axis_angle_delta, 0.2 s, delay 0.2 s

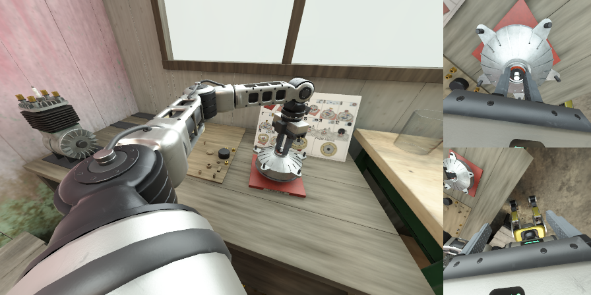R 341 25 488, 0 0 -100, 0 -100 0, 110. L 507 353 132, -1 0 -100, -15 -99 0, 27. Base. Head 60 35. Camera 85 76 449, 42 71 -57, 86 -51 0

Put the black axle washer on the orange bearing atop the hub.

right position: 0.0 0.0 0.0
left position: 0.0 0.0 0.2; gripper: 4.2
base: 0.0 0.0 0.0
head: -0.1 0.0
